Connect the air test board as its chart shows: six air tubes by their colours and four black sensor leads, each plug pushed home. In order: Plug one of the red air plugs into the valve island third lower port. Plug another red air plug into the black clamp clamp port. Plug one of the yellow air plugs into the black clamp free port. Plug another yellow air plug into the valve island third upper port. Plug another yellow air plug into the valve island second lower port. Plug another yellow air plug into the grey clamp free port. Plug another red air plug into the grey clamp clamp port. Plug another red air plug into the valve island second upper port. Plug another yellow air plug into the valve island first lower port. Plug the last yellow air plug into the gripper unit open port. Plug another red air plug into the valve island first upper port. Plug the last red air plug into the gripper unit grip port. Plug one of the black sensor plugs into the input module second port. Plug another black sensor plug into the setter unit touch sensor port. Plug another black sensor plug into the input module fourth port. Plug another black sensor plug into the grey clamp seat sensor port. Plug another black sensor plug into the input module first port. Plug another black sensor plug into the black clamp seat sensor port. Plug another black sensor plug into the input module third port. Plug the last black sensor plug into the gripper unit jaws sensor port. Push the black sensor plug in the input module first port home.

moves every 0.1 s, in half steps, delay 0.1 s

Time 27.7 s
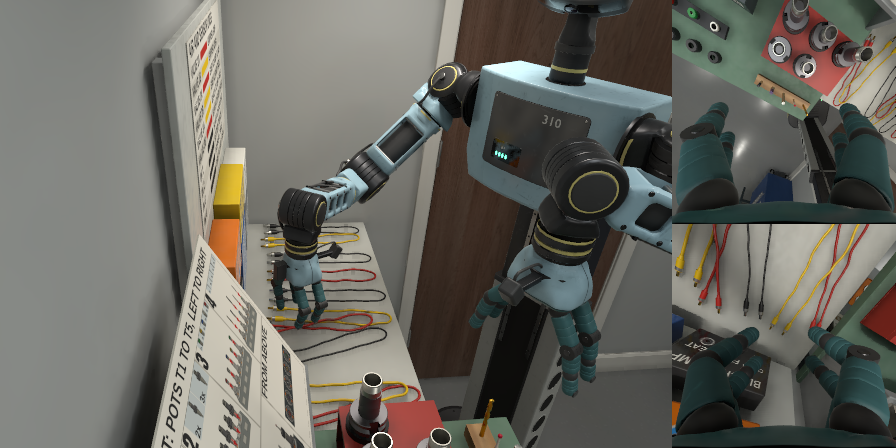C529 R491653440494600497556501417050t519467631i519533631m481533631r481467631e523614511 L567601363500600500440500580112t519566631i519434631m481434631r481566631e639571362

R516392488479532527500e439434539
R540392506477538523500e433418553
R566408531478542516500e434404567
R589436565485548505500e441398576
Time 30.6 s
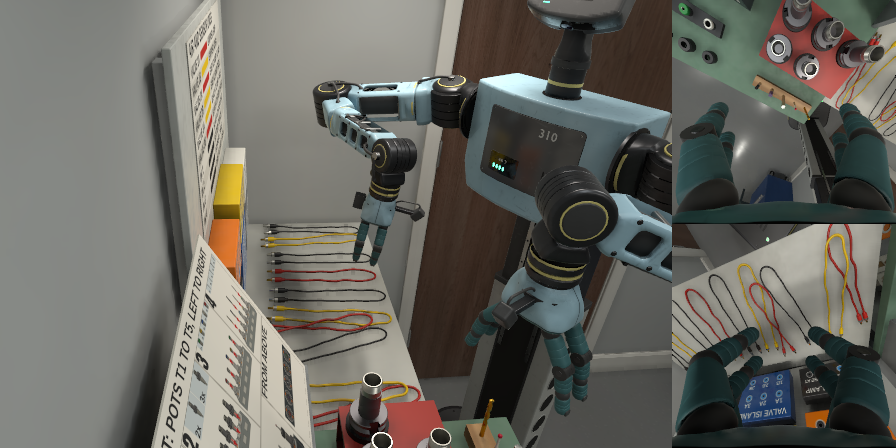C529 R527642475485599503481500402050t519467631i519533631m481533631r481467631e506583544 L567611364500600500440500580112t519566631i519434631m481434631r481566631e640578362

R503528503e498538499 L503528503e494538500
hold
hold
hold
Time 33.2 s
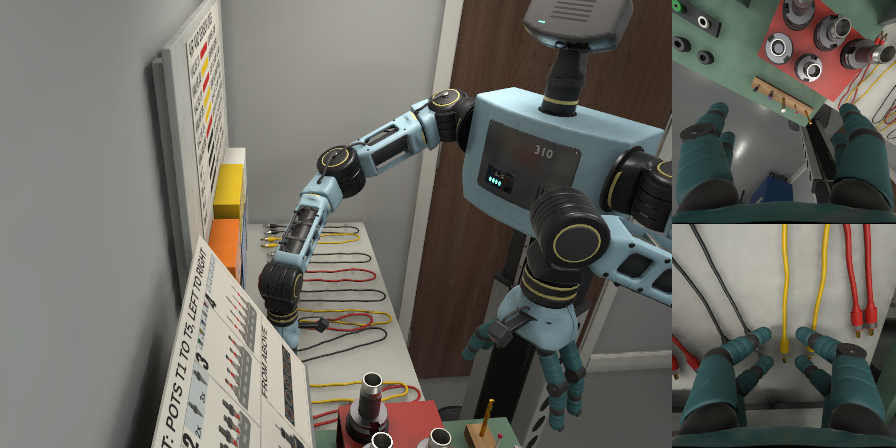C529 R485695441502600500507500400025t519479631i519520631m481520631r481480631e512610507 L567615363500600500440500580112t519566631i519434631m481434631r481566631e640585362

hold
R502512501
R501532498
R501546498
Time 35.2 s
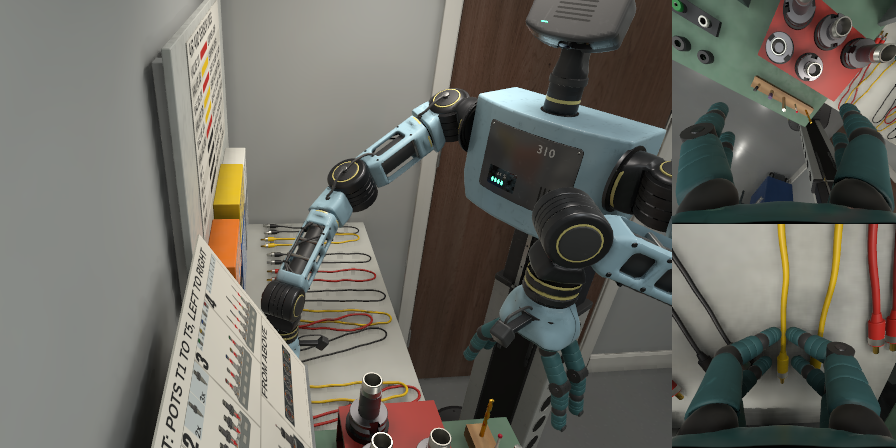C529 R485706440501600499507499400002t519491630i519509630m481514630r481480630e517616500 L567615363500600500440500580112t519566631i519434631m481434631r481566631e639585362

hold
hold
Rr500514495
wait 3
R503506505
R503500505
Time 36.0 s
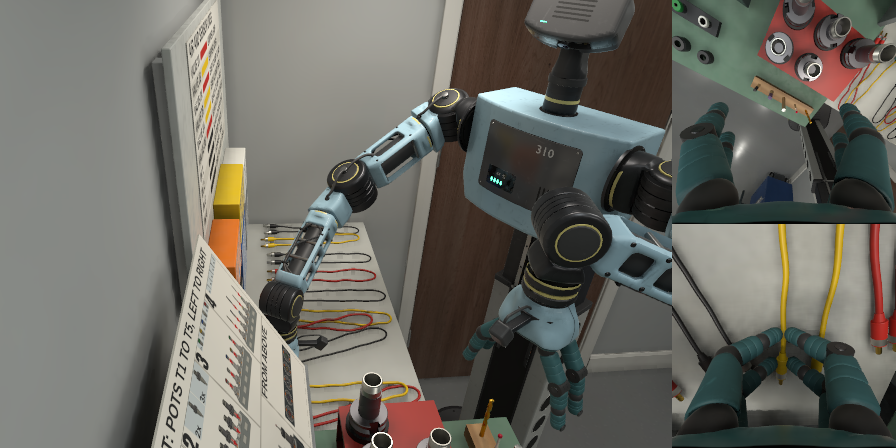C529 R485706440502600500507500400001t519491630i519508630m481510629r481485629e518616500 L567615363500600500440500580112t519566631i519434631m481434631r481566631e639585362

R503494505
R503484505e488488511
R502470504i500483492e482480514
R502466504e484480512
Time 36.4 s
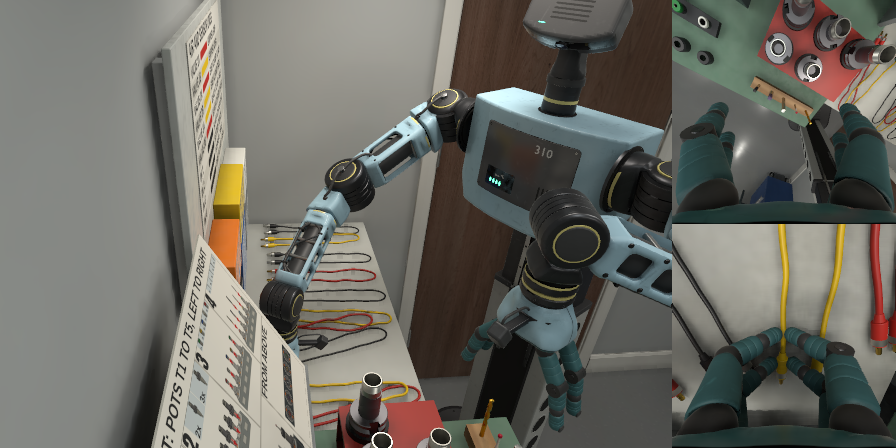C529 R485705440502600500507500400001t519491630i519508630m481510629r481485629e517615501 L567616363500600500440500580112t519566631i519434631m481434631r481566631e639585362

R502476504
R502488504t500511495m500486494
hold
hold
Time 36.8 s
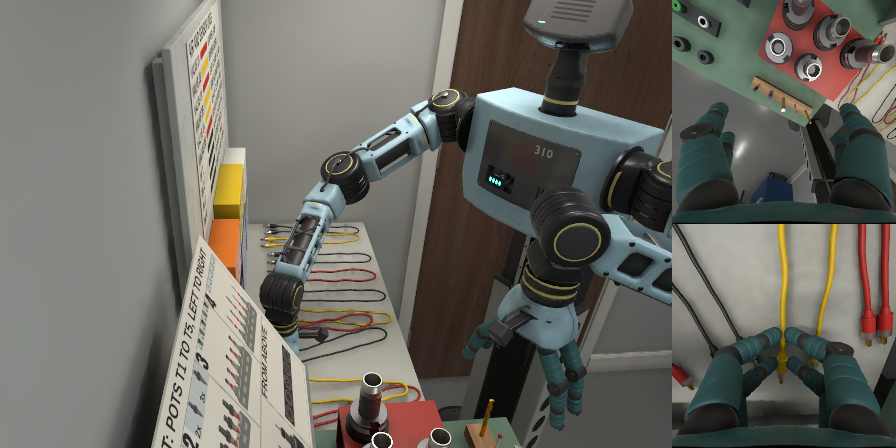C529 R485701441502600500507500400001t519491630i519508630m481510629r481485629e514612503 L567615363500600500440500580112t519566631i519434631m481434631r481566631e639585362

Rr500514494
R509498502500498500500
R537490503499486502500
R570482505500470503500
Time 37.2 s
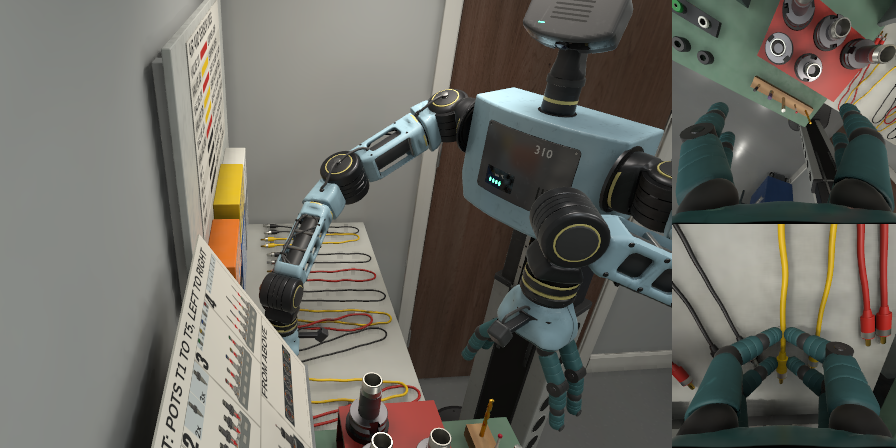C529 R486701441502600500508500400001t519491630i519508630m481510629r481486629e514612505 L567615363500600500440500580112t519566631i519434631m481434631r481566631e639585362

R597484508500458503500
R607494509500456503500
R590510507500464500500
R564524506500476500500
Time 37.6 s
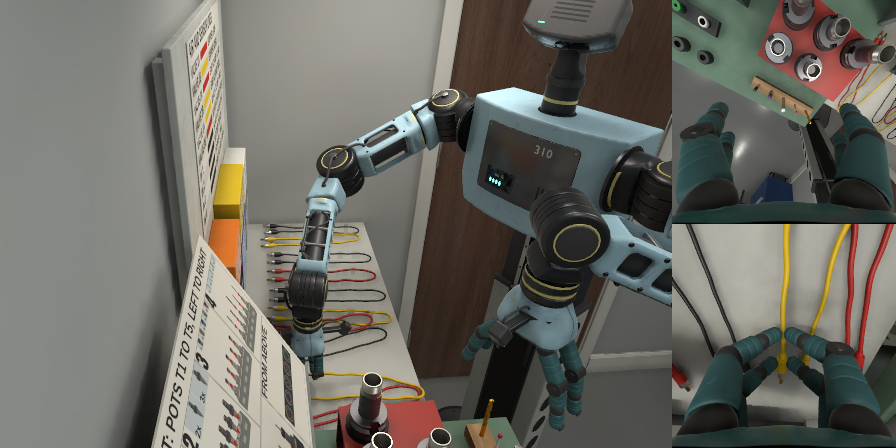C529 R499699441500600500528500404001t519491630i519508630m481510629r481486629e512612510 L567615363500600500440500580112t519566631i519434631m481434631r481566631e639585362

R536532502
R516534503
R505524504t500506497i500490495m500492496r500510496
Rt500496500i500503499m500502500r500501500
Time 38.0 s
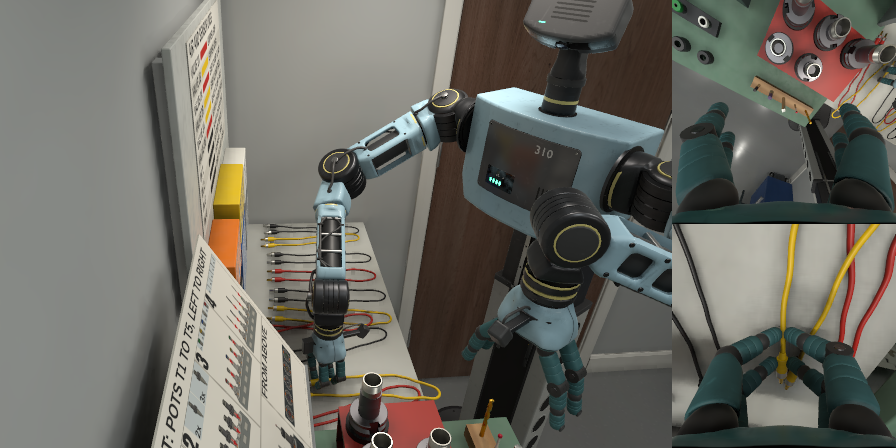C529 R507704442500600500538500407001t519491630i519508630m481510629r481486629e513615510 L567615363500600500440500580112t519566631i519434631m481434631r481566631e639585362

Rt500490501i500512501m500510502r500495502
Rt500488501i500514501m500511502r500493502
Rt500491501m500510502
Ri500505501m500505501
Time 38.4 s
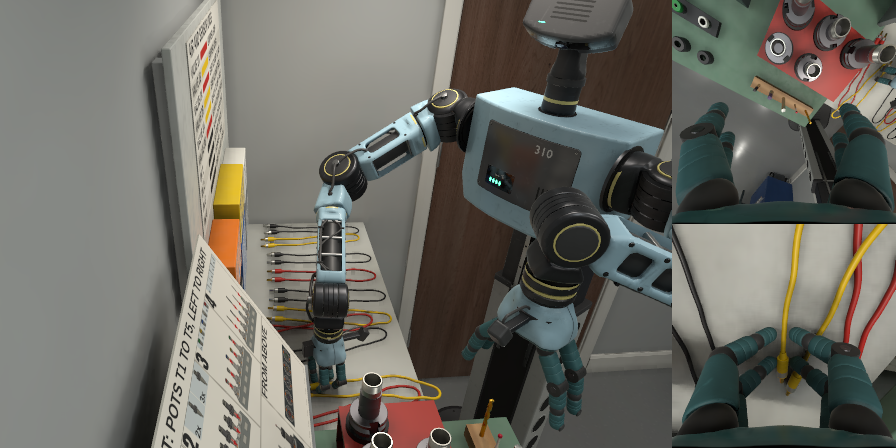C529 R507705442500600500538500407017t519483631i519516630m481516631r481483631e513615510 L567615363500600500440500580112t519566631i519434631m481434631r481566631e639585362

Rt500499500r500499500
hold
Rt500501500
R502496501m500500499
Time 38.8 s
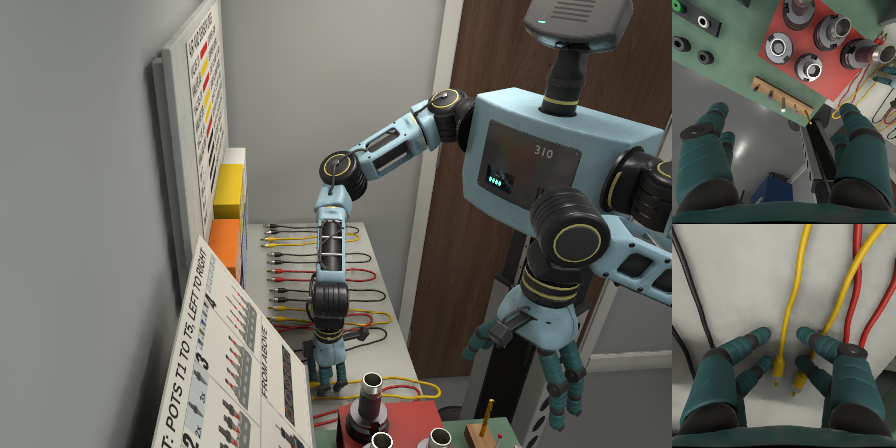C529 R507705442500600500538500407026t519479631i519521631m481521631r481479631e513615510 L567615363500600500440500580112t519566631i519434631m481434631r481566631e639585362

R502480501
R502460501
R500442503
R500438503m500500501
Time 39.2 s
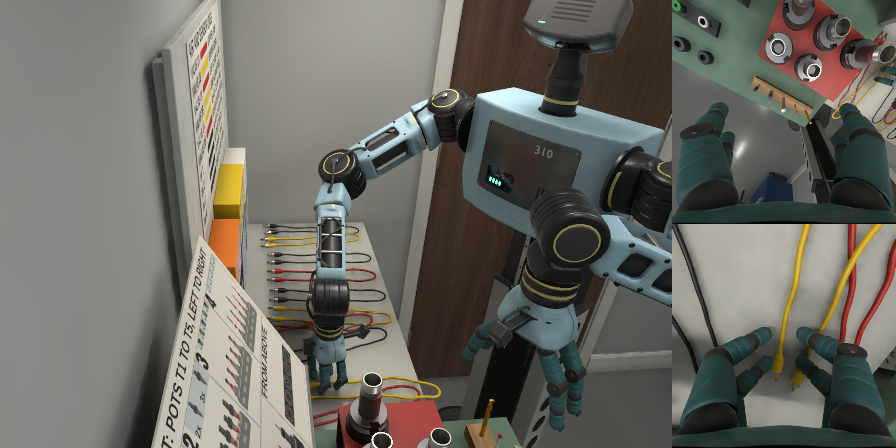C529 R507701442500600500538500407025t519480631i519521631m481521631r481479631e512613512 L567615363500600500440500580112t519566631i519434631m481434631r481566631e639585362

R502452501e488476505
hold
hold
hold
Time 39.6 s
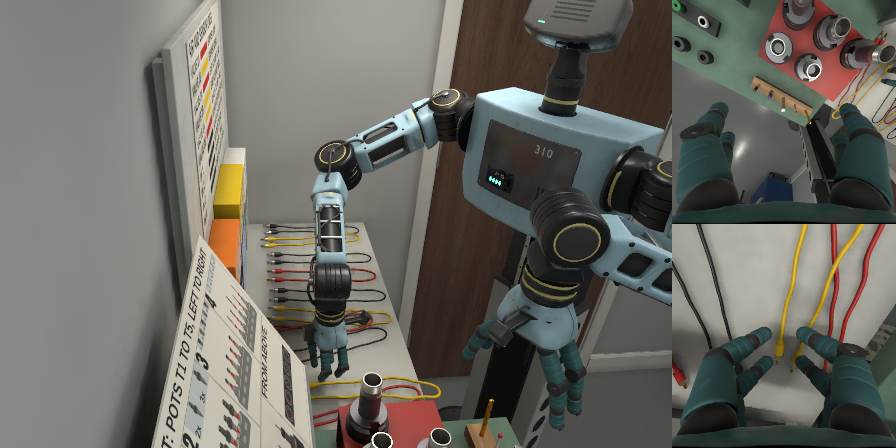C529 R507694442499600500538500407025t519480631i519521631m481521631r481479631e510610513 L567615363500600500440500580112t519566631i519434631m481434631r481566631e639585362

hold
R495452509
R488404516
R476372530500502500500 L502498504
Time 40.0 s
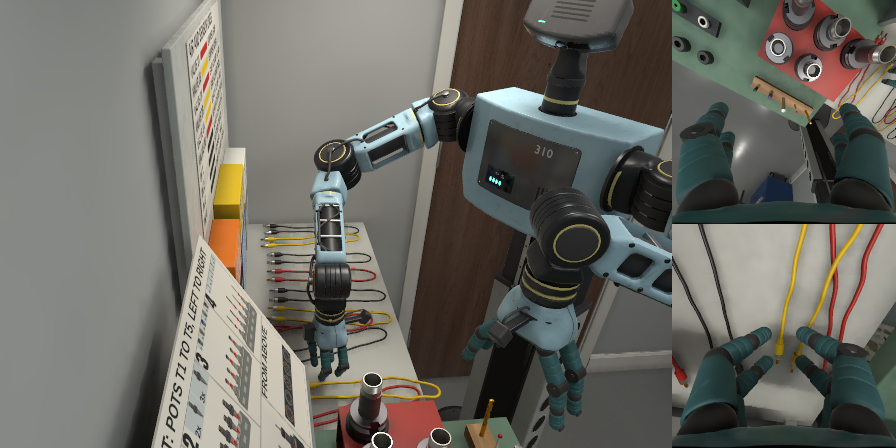C529 R507690442500600500538500407025t519480631i519521631m481521632r481479631e508607515 L567615363500600500440500580112t519566631i519434631m481434631r481566631e639585362

R466372545
R446398567501502498500e480448568
R426428587e488454580
R413460602503502497500e497466585
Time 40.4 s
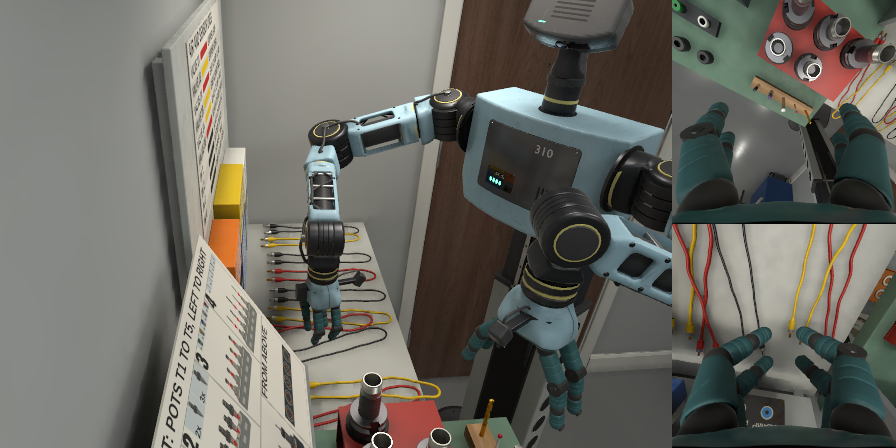C529 R502672448499600499537500407025t519480631i519521631m481521632r481479631e505600524 L567615363500600500440500580112t519566631i519434631m481434631r481566631e640585362

R408484611e504476581
R411508608503504497500
R417528600
R434552581
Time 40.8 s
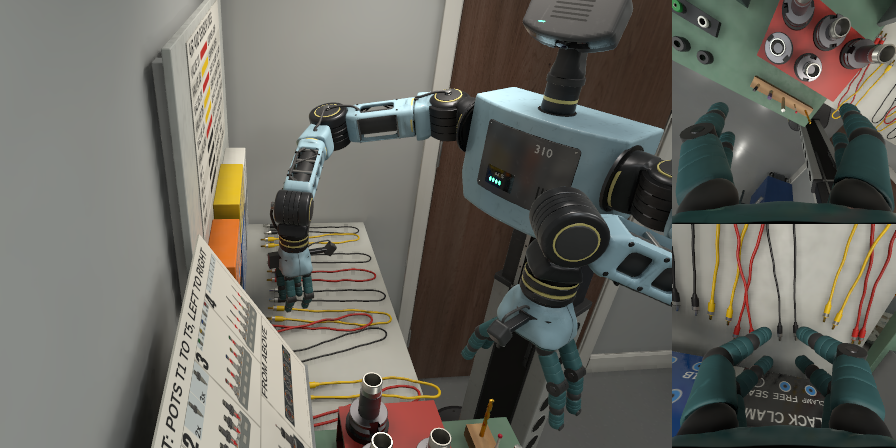C529 R486667466501600500536500407025t519480631i519521631m481521632r481479631e505595538 L567615364500600500440500580112t519566631i519434631m481434631r481566631e640585362

R452574561
R467586540
R479594527
R487596518
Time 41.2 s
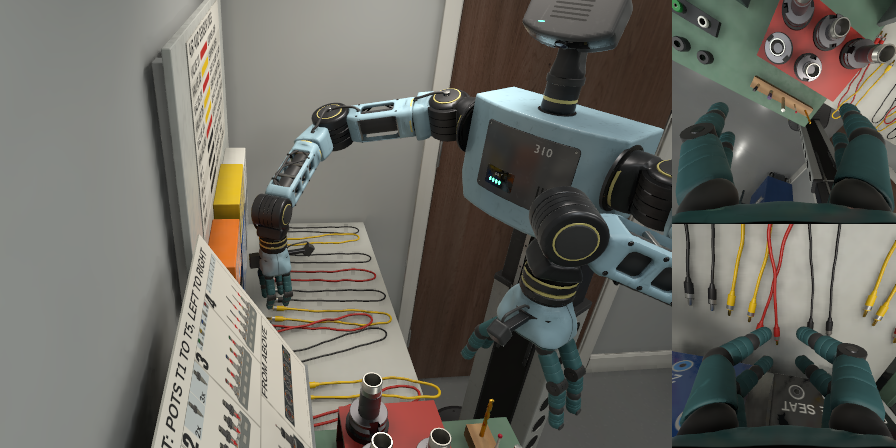C529 R476679478502600501535500406025t519480631i519521631m481521632r481479631e507598542 L567615364500600500440500580112t519566631i519434631m481434631r481566631e639585362

R492592515
R496564510
R500532506499500502500
hold
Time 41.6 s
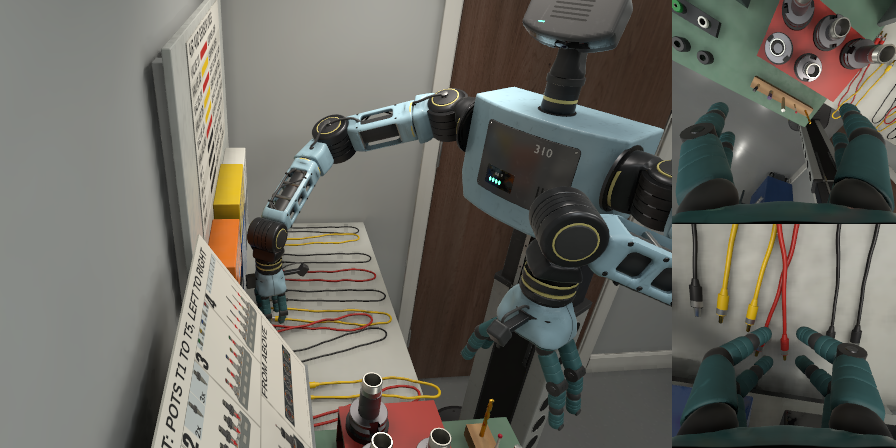C529 R474694480502600501535500406025t519480631i519521631m481521632r481479631e508604539 L567615364500600500440500580112t519566631i519434631m481434631r481566631e639585362

hold
hold
hold
hold
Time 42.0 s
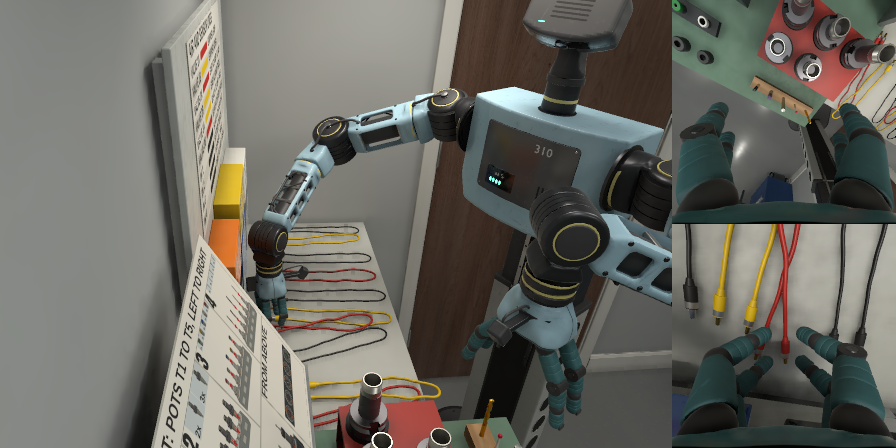C529 R474695481502600500535500406025t519480631i519521631m481521632r481479631e508604539 L567615364500600500440500580112t519566631i519434631m481434631r481566631e639585362

R501498498
hold
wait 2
R503522497
R502542494e499516470
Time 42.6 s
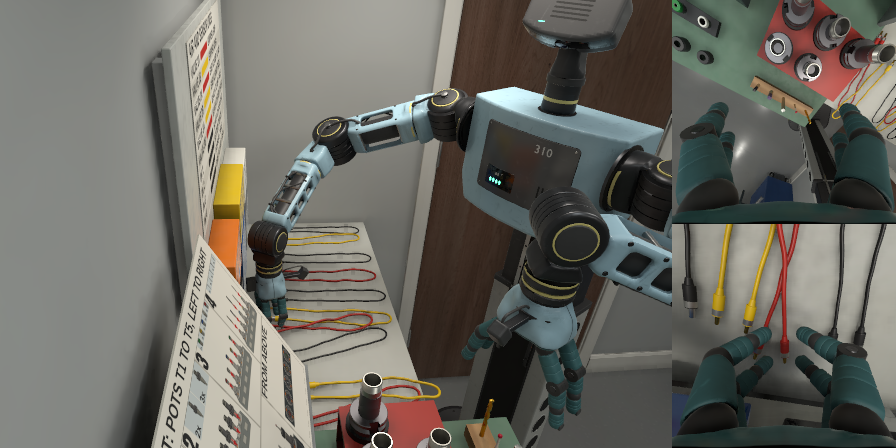C529 R474695480502600500535500406025t519480631i519521631m481521632r481479631e508604539 L567615364500600500440500580112t519566631i519434631m481434631r481566631e639585362

R502552494
R501546496
R503540500
R504534501t500505500i500495500m500494500r500505500
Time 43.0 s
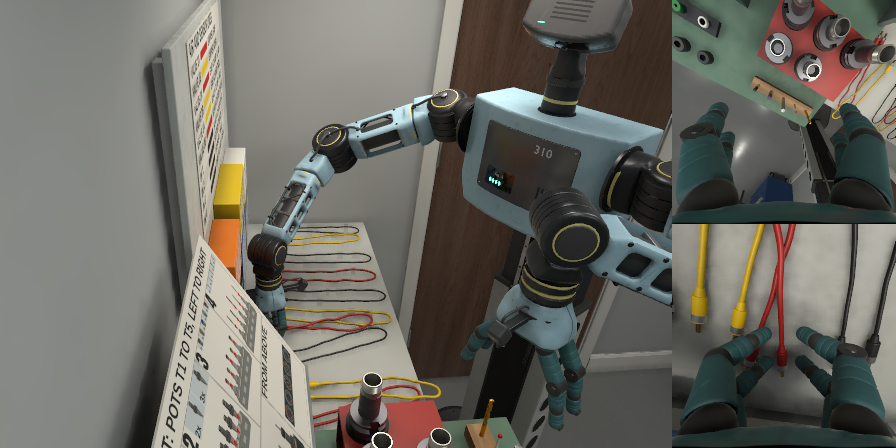C529 R474705479502600501535500406025t519480631i519521631m481521632r481479631e509608533 L567615364500600500440500580112t519566631i519434631m481434631r481566631e639585362

R503522503
Ri500495500r500505500
Rt500505500i500494500m500494500r500505500
Rt500505500i500495500
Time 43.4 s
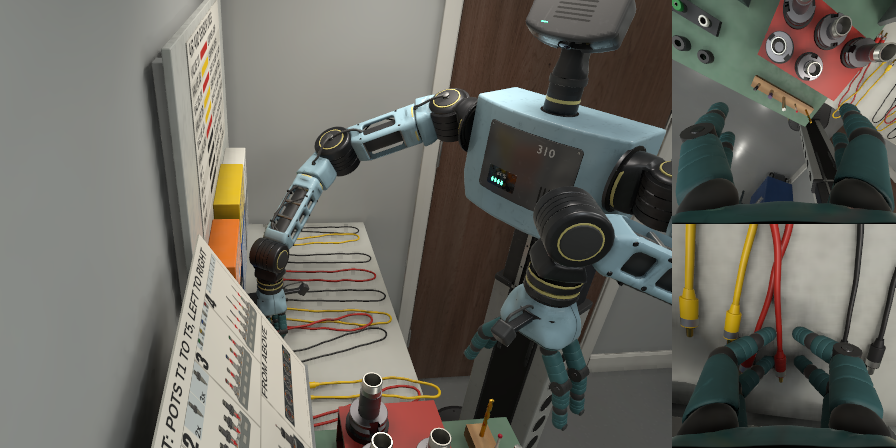C529 R474705479501600500535499406015t519484631i519516631m481519632r481481631e509609533 L568615364500600500440500580112t519566631i519434631m481434631r481566631e639585362

Rm500494500r500506500
Rm500498500
Rm500498499
Ri500499499m500497499r500502499
